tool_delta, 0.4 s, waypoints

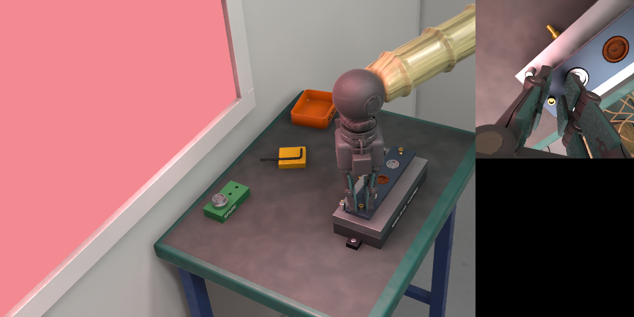R 119 858 919, 0 100 0, 100 0 -3, 18. Camera 1746, -8 62 78, 99 13 0

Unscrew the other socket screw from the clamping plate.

R495510499500500595500
